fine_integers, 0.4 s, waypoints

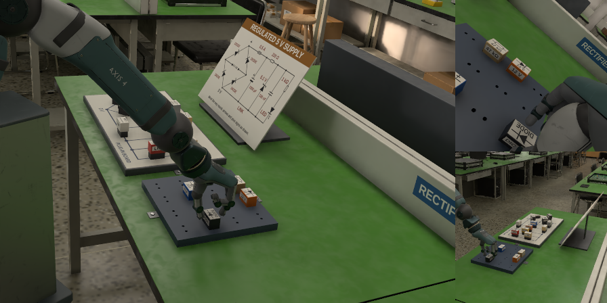R -96 -516 33, 8 -2 -100, -42 -91 -1, 20, tips 15 23 124, 16 71 125, 6 43 74. Base. Camera -734 257 664, 56 -70 -44, -75 -66 10
-9566,-51604,3322,30614,-6746,1233,1953,1516,2270,12427,1554,7098,12547,606,4347,7383,0,0,0

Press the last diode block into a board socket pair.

-9598,-51630,2303,30592,-6751,1218,791,1529,3057,12428,1565,6219,12556,576,4378,7386,0,0,1
